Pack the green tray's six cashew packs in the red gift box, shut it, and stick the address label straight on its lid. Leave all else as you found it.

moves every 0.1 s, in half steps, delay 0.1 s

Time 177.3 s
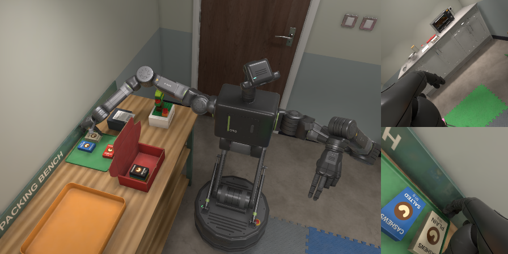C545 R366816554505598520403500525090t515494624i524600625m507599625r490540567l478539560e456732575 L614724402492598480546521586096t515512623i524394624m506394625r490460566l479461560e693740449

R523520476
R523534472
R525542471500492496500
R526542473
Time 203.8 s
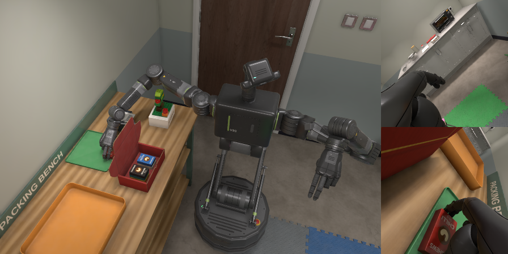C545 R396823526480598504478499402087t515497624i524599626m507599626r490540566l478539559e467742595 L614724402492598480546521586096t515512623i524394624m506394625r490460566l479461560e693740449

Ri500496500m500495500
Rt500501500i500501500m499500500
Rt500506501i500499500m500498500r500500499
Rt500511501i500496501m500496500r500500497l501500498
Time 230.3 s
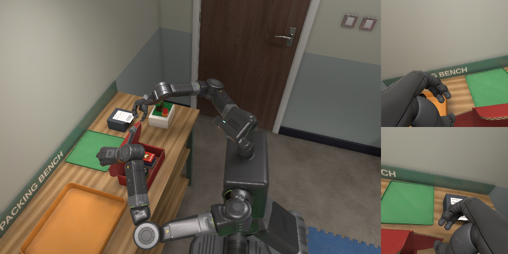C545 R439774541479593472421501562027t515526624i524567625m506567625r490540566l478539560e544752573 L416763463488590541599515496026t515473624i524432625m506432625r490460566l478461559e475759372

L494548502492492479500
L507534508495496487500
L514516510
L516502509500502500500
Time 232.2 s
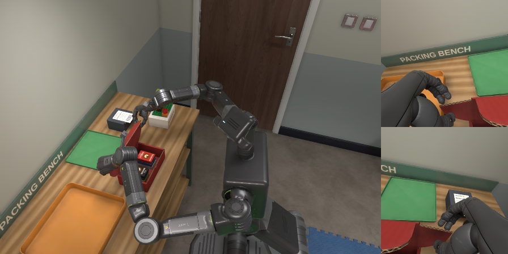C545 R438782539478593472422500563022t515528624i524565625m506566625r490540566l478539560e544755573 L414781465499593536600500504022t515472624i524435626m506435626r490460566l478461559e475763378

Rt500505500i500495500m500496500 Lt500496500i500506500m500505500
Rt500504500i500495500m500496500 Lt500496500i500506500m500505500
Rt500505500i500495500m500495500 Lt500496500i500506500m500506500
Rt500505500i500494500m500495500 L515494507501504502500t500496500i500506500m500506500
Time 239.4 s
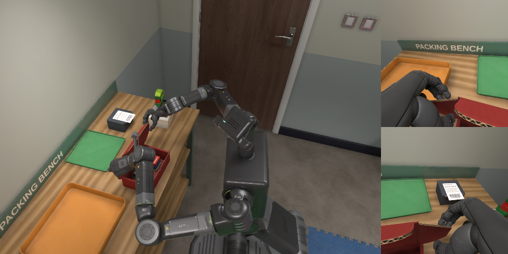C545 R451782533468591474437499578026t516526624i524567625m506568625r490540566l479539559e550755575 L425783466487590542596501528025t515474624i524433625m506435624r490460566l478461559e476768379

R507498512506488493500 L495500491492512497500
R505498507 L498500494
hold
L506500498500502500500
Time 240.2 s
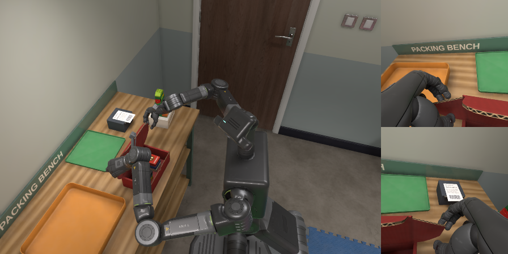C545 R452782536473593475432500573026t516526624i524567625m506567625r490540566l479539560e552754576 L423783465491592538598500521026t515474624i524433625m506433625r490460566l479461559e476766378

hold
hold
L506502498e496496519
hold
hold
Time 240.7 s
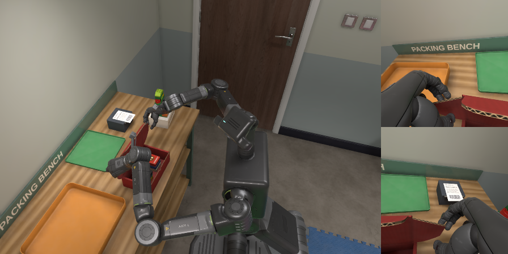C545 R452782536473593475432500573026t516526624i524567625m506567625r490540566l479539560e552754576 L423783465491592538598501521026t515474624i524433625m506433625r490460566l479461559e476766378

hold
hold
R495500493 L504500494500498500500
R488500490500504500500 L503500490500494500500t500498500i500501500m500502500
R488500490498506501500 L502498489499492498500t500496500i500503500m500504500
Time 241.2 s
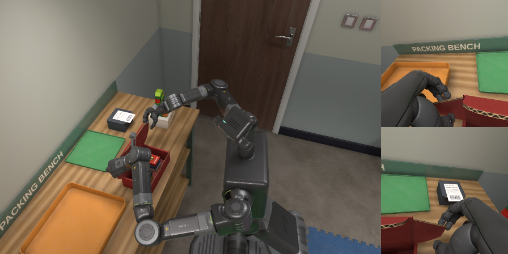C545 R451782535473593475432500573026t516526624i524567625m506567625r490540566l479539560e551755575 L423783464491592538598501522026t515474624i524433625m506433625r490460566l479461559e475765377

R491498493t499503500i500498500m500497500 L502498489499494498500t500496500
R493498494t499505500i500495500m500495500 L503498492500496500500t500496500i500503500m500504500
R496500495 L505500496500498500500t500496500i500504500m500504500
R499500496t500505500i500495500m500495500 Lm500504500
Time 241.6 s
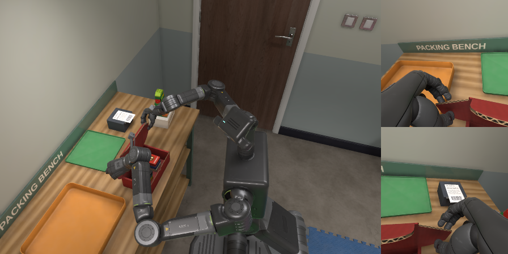C545 R448782534472593475434500575020t515530624i524564625m506564625r490540566l479539560e547755574 L422782462489592538596500526017t515469624i524436625m506438625r490460566l479461559e475765377

Rt500504500i500495500m500495500 Lt500497500i500504500m500504500
Rt500504500i500495500m500495500 Lt500496500i500504500m500504500
Rt500504500i500495500m500495500 Lm500504500
Rt500505500i500495500m500495500 L506500500t500496500i500504500m500504500
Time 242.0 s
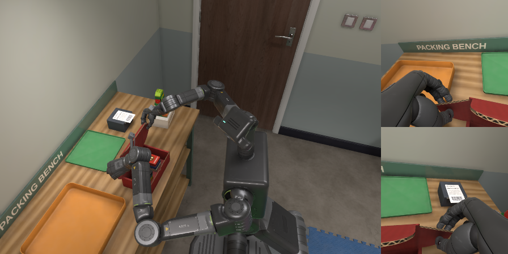C545 R448783534472593476434500575009t515534624i524558625m506558625r490540566l479539560e547755574 L422783462489592537596500526008t515465624i524441625m506442625r490460566l479461559e475765377

Rt500505500i500495500m500499500 Lt500498500i500504500m501500500
Rt500501500i500494500 Lt500501500i500504500m500499500
Rt501506498i499498499m500496498l500500499 Li499504500
Rt501511495i498496497m500492496r500500497l501500497 Li499504500
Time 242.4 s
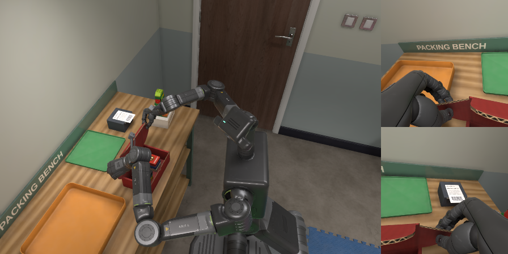C545 R448782534472593476434500575003t515537625i524552626m506558626r490540566l479539560e547755574 L422783462489592537596500526005t515464624i524446625m506442626r490460566l479461559e475765377

Rt502516493i498495496m500489495 Lt500496499i499500500m500502499
Rt502515494 Lt501489497i499502499m500505498r500500498l500500499
Rr500500497l501500497 Lt502483494i499505497m500508496r500500497l501500497
Lt502484494m499509496
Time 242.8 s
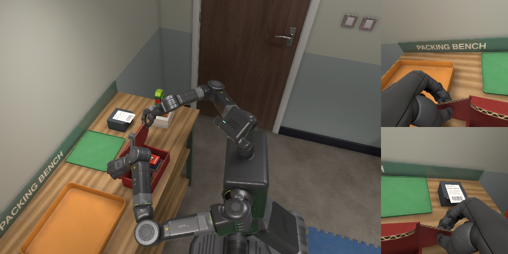C545 R448783534472593475434500575000t515539623i523551624m507556625r491540563l479539557e547755574 L422783462490592537596500526001t515462624i523448625m506443625r491460565l478461559e475765377

Rr500500497 Li499505498r500500497l501499497
Ri499496499r499500497l500500498 Lr499500497l501499497
Lt502486495
R505498496499506503500 L506498498500498500500r500500497l500500498
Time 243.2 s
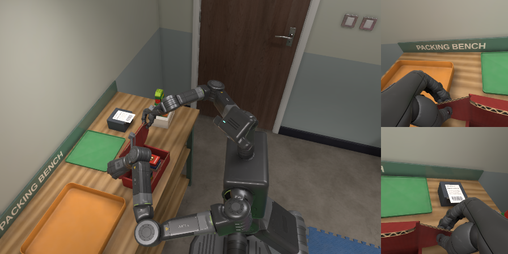C545 R448783534472593475434500575000t515539623i523551624m507555625r490540559l479539554e547755574 L422783463490592537597500526000t515460623i523449624m506444625r490460561l479460555e475765377

R509498495499512503500r500501498l500501498 L507500497502492499500l500500498
R510498494499518503500e446504478 L512500498503488501500
R512498491499520503500 L515500499503486501500r500499498l500499498
R512498491499522503500 L515500501503484501500
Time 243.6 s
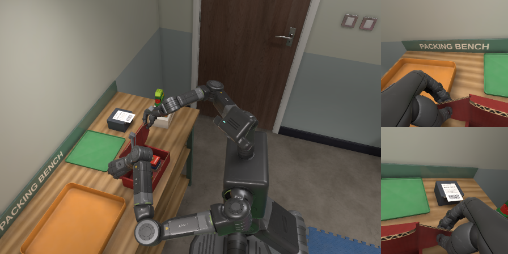C545 R449783534468592478441499581000t515539623i523551624m507556625r490541557l479540552e546755574 L423783462487592538595501532000t515461623i523449624m506444625r491460559l479460553e475765377

R514498491496520501500m498490495r500502499l500501499 L515500501503484501500
R512500487497520503500 L518500502504486500500r499499498l500499499
R513500484498520505500 L520500501506488500500
R516500479497518508500 L524502506508488503500
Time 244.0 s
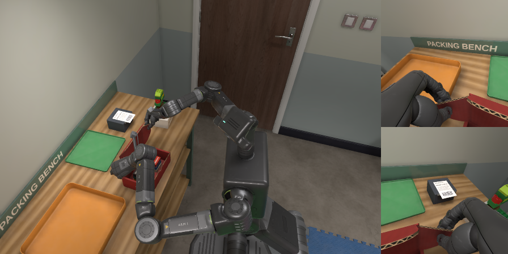C545 R450783532463591482454499589000t514539623i523551624m506556625r490542556l478541551e543755573 L425783463482591538591501542000t515460623i523448624m506444625r490458557l478459551e475766380

R519500471494514511500 L530502510510488505500
R518500463492508514500 L535500519513492506500
R513500456492504514500 L535500525513496506500t502488496i498508497r500499500
R507500461494500511500 L528500523510498505500
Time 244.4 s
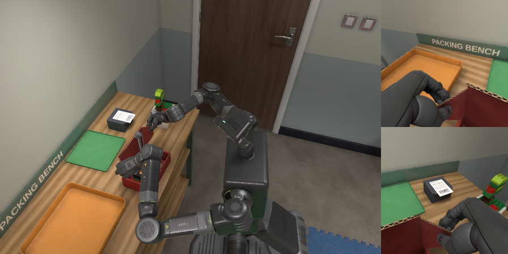C545 R453783528454587482462499592000t515540623i523553625m506553624r490543556l478541551e541757572 L430783465475587543587500549000t516459623i523445625m505447624r490458556l478458551e476769381

R503500475i499491496m500495498l500501500 Lt500488495i498511495m500502499
Rt500514495i498490496m500497499 L511502506503502501500t499487495i499510496
Ri499491496m500498499 L508502505t498487495m501500501
hold
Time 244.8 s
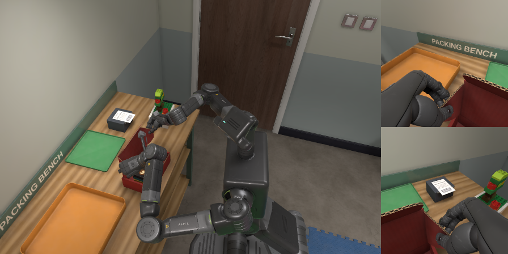C545 R453783525451585481463499593000t517540624i524555626m506551623r490543556l478542551e539758571 L432783466473585546587500550000t517460624i524443626m506448623r490458556l478458551e476771383

R503500486499498503500t499507498i499496499m500499500 L510500509t499494498i499506498m500501500
R504500477498498505500t500499500i500499500m500499500 L515502511503504501500t500501500i499500500m499500499
R506500470496498506500t500498500i499500500m500501500 L520502514505504502500i500499500m499499499
R506502470496498506500t500498500i500500499 L522504513506504504500t499501500i500499500m500498500
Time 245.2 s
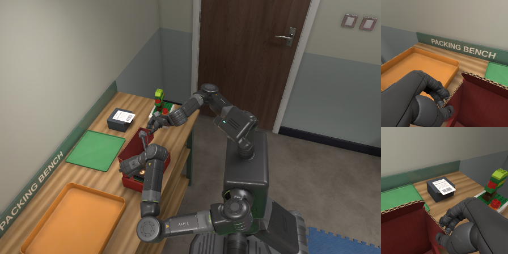C545 R454783523449584480463499593001t518539624i524558626m506551624r490543556l478542551e539758571 L433783467473584547587500550001t518461624i523441626m506448623r490458556l478458551e476771383

R506504470498498505500t499499499i500500499m500503500e464510479 L522506513505504502500t499502500i500500499m500497500e501506508
R508506471498498505500t499498499i500500499m500503500e468508482 L520506514505504502500t499503500i499500499m500497500
R507504474498498505500t498495500i500502499m500507501r500500503l500498503 L517506511t499504500i499500499m500496500
Rt497495500m500507501r500499504l500499503 Lt499503499
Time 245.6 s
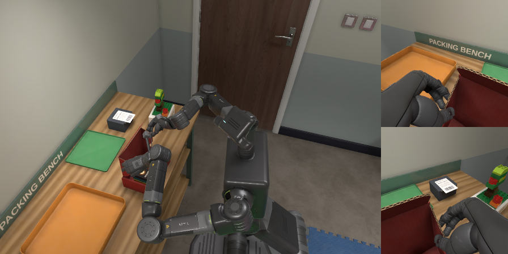C545 R455783519446581479464499593009t518535624i524564627m506554623r490543556l478542551e537759570 L435783469471581551587501549009t518464624i523436627m505445623r490458556l478458551e477772383

Rt496495500i499498498r500498507l501498506 Lt499502499i500502498
Rt497496500i499496498m500503501l501500504
Rt499500501i500497499r500499506l501499506 L506502504500502500500t500499500i500504499
Rt501505499i500496499m500499500r500500503l500499503 Lt498502501i500502499m501496502r500502510l501503508
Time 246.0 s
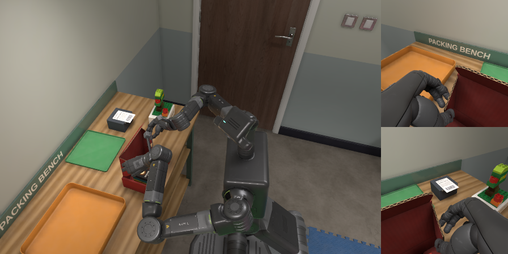C545 R455783518445581479463499593019t514529624i523565625m506561625r490541563l479540557e536759569 L436783470471581551587501549013t517467623i523435625m506443623r490458556l478458551e477773383

Rt501508498i500495499m500497499r499500500l500499500 Lt499497499i500504499m501499501r500502509
Rt501507498r500500497l500500498 L507502502t499496499r500501505l500501505
Rt501507499i499494499l501500497 Lr500499499l500499499
Rt501507498i499493498m500499499r500500497 Lt499495499i500505499m500502499r500500497
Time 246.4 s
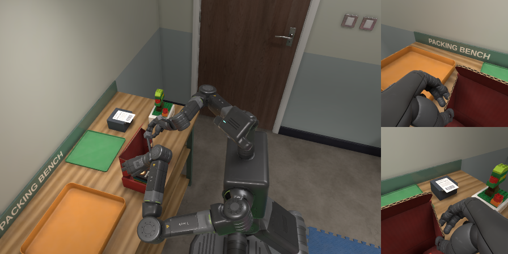C545 R455783518445581479463499593013t515534623i524566626m506558624r490540563l479539557e536759569 L436783470471581551587501549011t516464623i523435625m507441624r490459563l478461557e477773383

R513508489500498500500t501507498m500498499r500500497l501501498 L517510500503502501500t500495499i500506499r500500497l501499498
R529522480499498503500t500506498i499491498l500500498 L538522492505502502500t500495498i499507498m499502499r500500497l501499498
R548540475t500505499i499490498m500498500r500500497l500500498 L554542486506502504500t500494498i499508498m499502499l500499498
R556558474499496503500t500506498i500491498l500500498 L561560479507502506500t499496499i499509498r500499497l500500498
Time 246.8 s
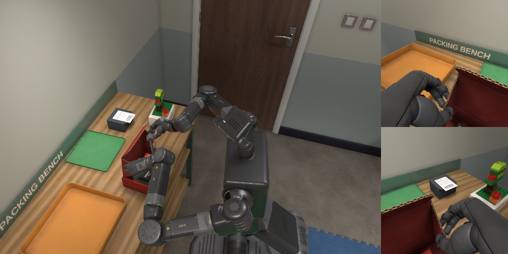C545 R458785517443580479464499593009t516537623i523566626m506557623r490540560l479540555e537760570 L440785468469579553587501549008t517462622i523434626m506443623r490459560l479459555e477775382

R553564482499496503500r500501497l500501498 L553564476507502506500i500508498m500501500l500500498e523548459
R543556494499496503500i500492498l500501498 L538556475506504504500r500499497l500499498e520536458
R528538500 L521538481503504503500t499496499i499508498m500501500l500499498e516522468
R515522499500498500500r499501499l500501499 L512522491r500499498
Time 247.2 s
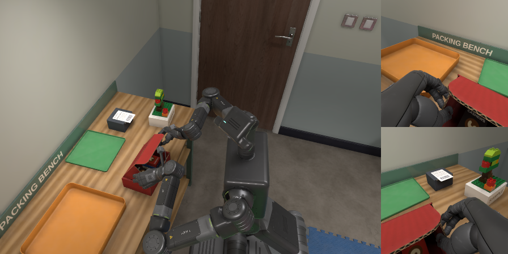C545 R468796515441578478463499593006t517538622i524563625m506556623r490541557l478541552e544766572 L448796463466574558587502548005t517461623i524438625m506445623r490458557l478459552e482785373

Rt498505499i499495499l500501499 Lt499495499
Rt498506499 Lt498494498m500501500
Rr500501499
R498504501t498507498i499495499m500499500 L500504500
R489506504501496497500t497508498m500498500r500501499 L493506503498498501500
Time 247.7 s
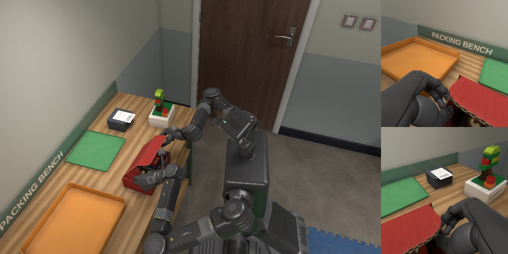C545 R468797515441578477463499593006t518538623i524562625m506556623r490542557l478542551e544766572 L448797463466574558588502548004t517461623i523439625m506446623r490457556l478458551e483786372

R479508508t497508497 L485506506498496501500
R474508510500496500500 L482508509499496498500t498493498i500504499
R472510511500496500500 L481508507499496498500
R474510510500494500500i500495499 L483508506
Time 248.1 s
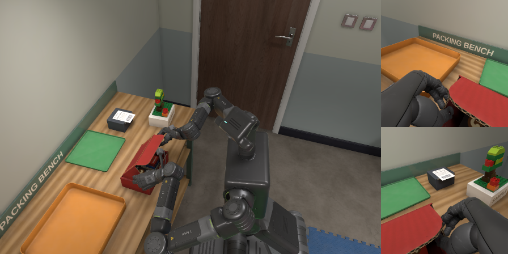C545 R464797516442578477461499592005t517538623i523562625m506554623r490543556l478542551e545766572 L445797464465574557586503550004t517462623i523440625m506446623r490457556l478458551e482786374

R481508507 L487508505498496501500
hold
R499506498
R501506497501498497500
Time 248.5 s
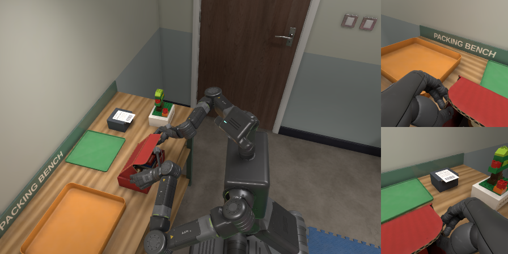C545 R460798518442577475459498591005t517538623i523561625m506554623r490543556l478542551e546766572 L443798465463574556585503553004t517462623i524440625m506446623r490457556l478458551e482786376

hold
hold
L502500495500500500500
hold
L501502497t497492497i500503499
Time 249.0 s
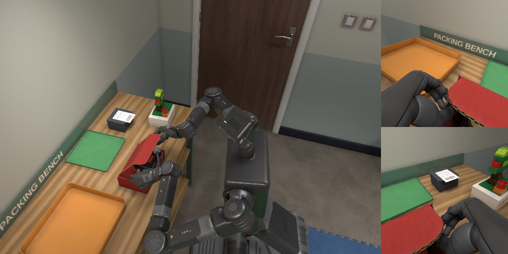C545 R460798518442578476459498591005t517537623i524561625m506554623r490543556l478542551e546766572 L443798465463574556585503553004t517462623i524440625m506446623r490457556l478458551e482786376

hold
Rt497506498i500497499m500501500 Lt498495498i500502500
Rt496505498 Lt500499500i500501500
Ri500498499 Lt500501500i500499500m500499500
Rt496504499 Lt500502500i500498500m500498500
Lt500502500i500497500m500497500
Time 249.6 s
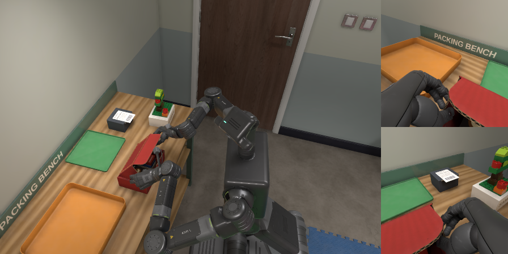C545 R460798518442578475459498591006t517537623i524561625m506555623r490543556l478542551e546766572 L442798465463574556585503553007t518464624i524439625m506445623r490457556l478458551e482786376

Ri500498500m500501500 Lm500497500
Lt499501500i499500500
Ri500499500r500500501 Li500502500
L509500495
L521494483499502498500
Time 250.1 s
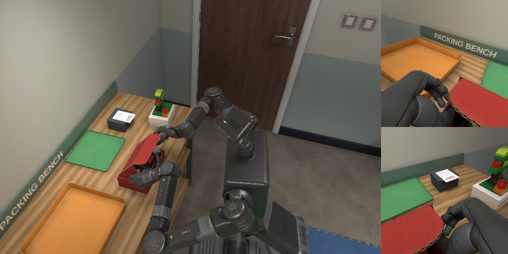C545 R460798518442578475459498591007t517537623i524561625m506556623r490543556l478542551e546765572 L442798464463574556585503553011t517466624i523438625m506442623r490457556l478458551e482786375

L530488471
L528482461t499498499
L518478459498502501500t500502499i500496500m500495501r500500501l500500501
L508474465496508501500t499510500i500490500m500487501r500500503
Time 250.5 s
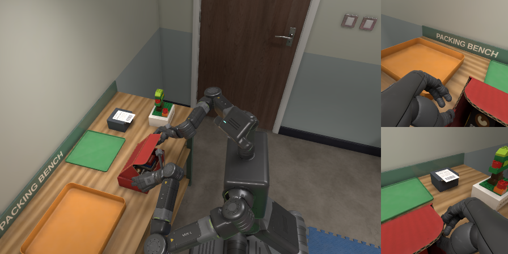C545 R460798518442578475459499591007t517537623i524562625m506556623r490543557l478542551e546765572 L446796459464575556585502552011t517467624i524439625m506442623r490457556l478458551e483786371

L494462474496516500500t499517501i500484501m500482502r500501503l501502505e497466458
L478440487493526498500t499520501i500481501m500480502r500502507l500501503e491448465
L467420502489532500500t499515500m501485501l501503504e483438479
L464410518487536501500r500500504l501502503e479436502
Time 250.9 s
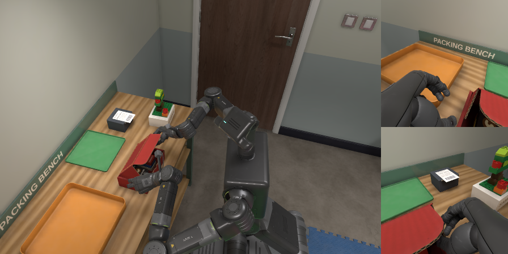C545 R460798518442578475459498591007t517537623i524562625m506556623r490543557l478542551e546765572 L445787453470577557590504543043t516482624i524424626m506424625r490459560l478460555e482779363

L470410535487538501500t500504500r500500502e476440522
L483416551487538501500m500499500r500500502l500500502e474444544
L496430568485536501500i500499500e474450561
L509444580484536504500
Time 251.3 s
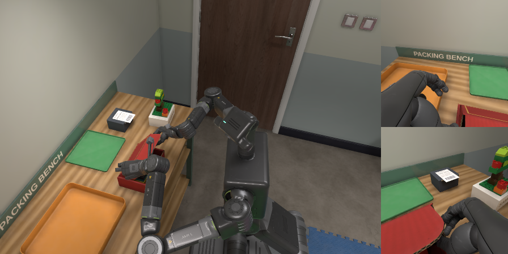C545 R460798518442578476459498591007t517537623i524562625m506556623r490543557l478542551e546766572 L438769460485582555598507517059t515491624i524416626m507416625r490459565l479462558e478765365

L522460590484536504500l500499501
L533478599482536505500
L540496600482534505500
L541520591484534504500
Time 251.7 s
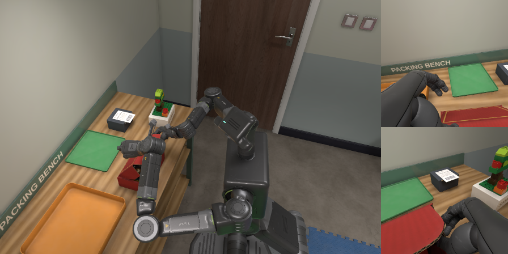C545 R460798518442578475459498591007t516537623i524562625m506556623r490543557l478542551e546766572 L441761477496588548599510490060t515491624i524416626m506416625r490459566l479461559e474755380

L537538569488528502500e501512558
L525548538492518501500
L511548511496510501500
L506546500
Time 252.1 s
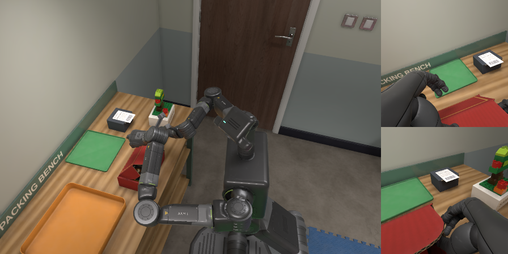C545 R460798518442578475459499591007t517537623i524562625m506556623r490543557l478542551e545766572 L448767492502592539595510470060t515491624i524416626m506416625r490459566l479461559e474754391

L506538498
Rt498505498l501500501
hold
hold
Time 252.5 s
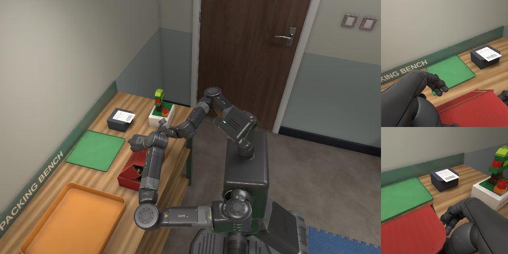C545 R460798518443578475459499591007t516537623i524562625m506556623r490543557l478542551e546766572 L448774492503592539594511468060t515491624i524416626m506416625r490459566l479461559e474759390

Rt499503499i500499500
Rt500501500i500499500
Rt500499500i500501500m500501500l500500499
Rt499498500i500502500m500502500
Rt499498500i500503500m500503500
Rt499498500
L506502500
Ri500499500m500502500r500500501l500500501 Lt499500500
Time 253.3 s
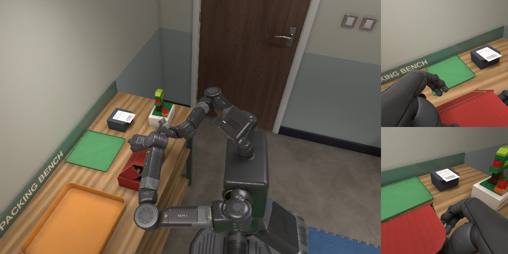C545 R460798518443578475459499591012t517534623i524564625m506558623r490543557l478542551e546766573 L448774492503592539594511468060t515491624i524416626m506416625r490459566l479461559e474759390

R510498498t499498501m500504501r500500503l501498503
R528492500t499497501r500500504l500498505
R543484507m500503502r500498505l500499503
R546480514t499498500r500499503l500500502
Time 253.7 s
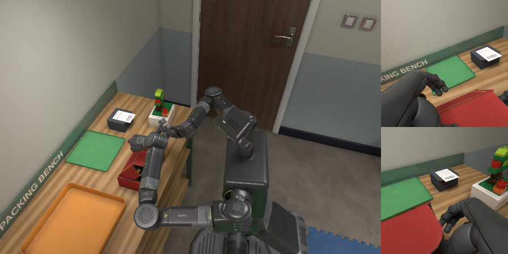C545 R462798518443578475458499591016t516532624i524564625m506562624r490542560l479540554e547765573 L448774492503592539594511468060t515491624i524416626m506416625r490459566l479461559e474759390

R538478522499498498500t499504500i500495500m501497501r500498505l501499504
R521480526498494494500m501495500l501499504
R498484529498488488500t500505500i500495500m500494500
R464488529500480483500t500501499i500498499m500498499
